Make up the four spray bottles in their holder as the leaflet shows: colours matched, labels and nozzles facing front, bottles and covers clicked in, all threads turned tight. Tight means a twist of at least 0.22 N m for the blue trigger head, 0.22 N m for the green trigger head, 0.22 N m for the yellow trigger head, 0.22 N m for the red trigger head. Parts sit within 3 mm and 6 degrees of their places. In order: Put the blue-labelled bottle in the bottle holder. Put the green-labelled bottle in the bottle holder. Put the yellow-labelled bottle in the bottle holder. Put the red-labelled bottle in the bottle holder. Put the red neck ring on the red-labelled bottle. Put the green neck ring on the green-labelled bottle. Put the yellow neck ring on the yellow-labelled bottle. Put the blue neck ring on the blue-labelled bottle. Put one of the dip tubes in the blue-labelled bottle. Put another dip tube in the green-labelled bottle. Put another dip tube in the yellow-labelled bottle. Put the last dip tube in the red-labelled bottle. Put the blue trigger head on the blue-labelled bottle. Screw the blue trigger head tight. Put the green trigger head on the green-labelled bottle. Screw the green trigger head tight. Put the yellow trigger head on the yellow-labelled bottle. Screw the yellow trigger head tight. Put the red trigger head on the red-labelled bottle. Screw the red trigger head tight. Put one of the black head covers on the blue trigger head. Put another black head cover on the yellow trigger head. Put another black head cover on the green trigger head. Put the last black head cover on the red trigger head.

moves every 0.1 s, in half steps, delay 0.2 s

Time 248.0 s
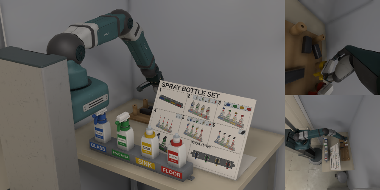C522 R520700731543590503493500600033t515513624i515579625m506544565e477588646

R485456478
R485468478
R491478483
R496492490
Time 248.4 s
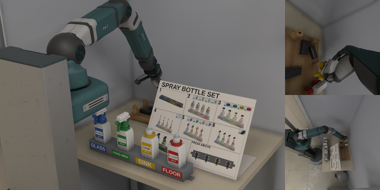C522 R518690728543590504492500600033t515513624i515578625m506545564e476577645

hold
R500500500
hold
B499500500
B491500500
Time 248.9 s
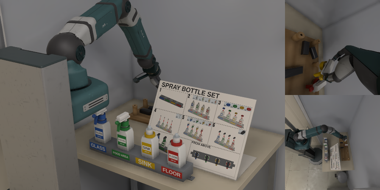C522 R517689726543590503492500600033t515513624i515578625m506545564e475572645

B477500500
B462500500
B451500500
B444500500
